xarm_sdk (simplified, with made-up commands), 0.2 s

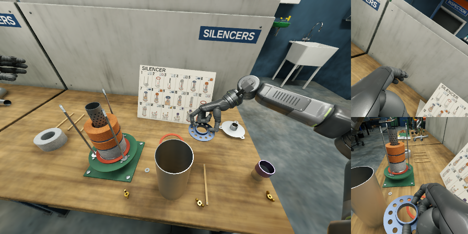R 449 -212 164, -49 40 -77, 62 78 1, 23, tips 15 20 108, 17 76 108, 5 40 64, -10 37 59, -21 38 54. L 594 311 366, 32 -88 -35, -94 -34 0, 96, tips 15 16 121, 21 -110 122, 4 -111 123, -13 -110 120, -27 -107 101. Base. Head -14 31. Camera 169 -22 504, 72 -21 -66, -24 -97 4
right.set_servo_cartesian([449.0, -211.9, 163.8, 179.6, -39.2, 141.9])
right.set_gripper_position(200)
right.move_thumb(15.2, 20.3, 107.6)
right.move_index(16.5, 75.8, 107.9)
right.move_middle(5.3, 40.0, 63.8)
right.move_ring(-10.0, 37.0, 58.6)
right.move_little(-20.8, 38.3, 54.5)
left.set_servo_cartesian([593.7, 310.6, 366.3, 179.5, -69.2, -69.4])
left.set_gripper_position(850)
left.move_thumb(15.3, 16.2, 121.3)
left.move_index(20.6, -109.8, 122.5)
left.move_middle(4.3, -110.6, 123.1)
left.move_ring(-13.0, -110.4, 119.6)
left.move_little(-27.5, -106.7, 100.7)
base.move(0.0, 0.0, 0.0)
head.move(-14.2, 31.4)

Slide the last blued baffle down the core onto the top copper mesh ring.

right.set_servo_cartesian([455.5, -170.7, 200.1, 179.0, -39.4, 138.9])
right.set_gripper_position(71)
right.move_thumb(16.7, 35.6, 102.7)
right.move_index(17.8, 64.0, 104.2)
right.move_middle(5.3, 39.9, 63.8)
right.move_ring(-10.3, 36.5, 58.1)
right.move_little(-19.4, 38.5, 54.0)
left.set_servo_cartesian([593.5, 310.9, 366.3, 179.5, -69.2, -69.4])
left.move_middle(4.4, -110.5, 123.1)
left.move_little(-28.6, -108.5, 99.4)
base.move(0.1, 0.0, 0.0)
head.move(-14.0, 31.4)
